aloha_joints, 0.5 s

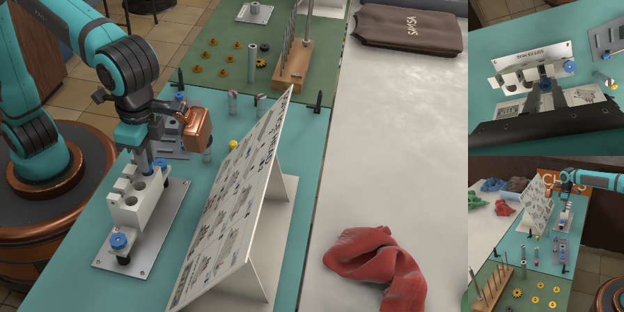R joints 22 6 94 0 80 -28, 669 -241 949, 0 0 -100, -10 99 0, 21. Camera 1051 -753 1572, -25 67 -70, 93 36 0
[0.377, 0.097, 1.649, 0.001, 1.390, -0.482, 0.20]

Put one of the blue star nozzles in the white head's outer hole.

[0.377, 0.099, 1.669, 0.002, 1.367, -0.482, 0.00]
